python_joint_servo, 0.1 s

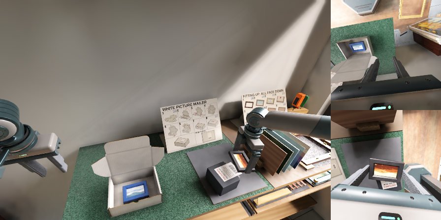R joints 84 75 -101 100 85 -73 -49, 514 -537 149, 0 -1 -100, -97 26 0, 119. L joints 81 49 -70 127 79 -100 73, 548 234 330, 26 0 -97, 1 100 0, 50. Torso joints 835. Base. Camera 140 -27 762, 81 -24 -53, -29 -96 0
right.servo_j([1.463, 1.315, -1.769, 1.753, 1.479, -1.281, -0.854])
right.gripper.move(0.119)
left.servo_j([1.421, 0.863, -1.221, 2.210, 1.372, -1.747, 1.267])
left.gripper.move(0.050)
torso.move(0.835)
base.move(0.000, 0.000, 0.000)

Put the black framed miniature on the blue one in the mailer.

right.servo_j([1.446, 1.234, -1.750, 1.860, 1.441, -1.300, -0.347])
right.gripper.move(0.110)
left.servo_j([1.421, 0.864, -1.221, 2.212, 1.371, -1.747, 1.268])
base.move(0.000, 0.000, -0.001)
